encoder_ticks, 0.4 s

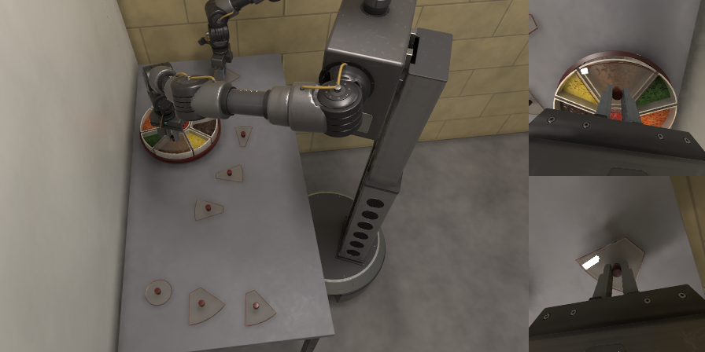R joints 70 20 -103 50 -62 -2 118, 600 -277 24, 1 0 -100, 6 -100 0, 16. L joints 79 4 -113 47 -65 7 51, 625 142 90, 0 0 -100, 100 7 1, 16. Torso joints 914. Base. Camera 33 919 1257, 17 -52 -84, -95 -30 0
2843,2281,876,2622,1338,2021,3391,16,2950,2096,768,2588,1305,2128,2625,16,914,0,0,2048

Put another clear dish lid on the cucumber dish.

2842,2279,875,2617,1339,2023,3389,0,2935,2069,744,2532,1308,2143,2601,0,914,0,0,2048
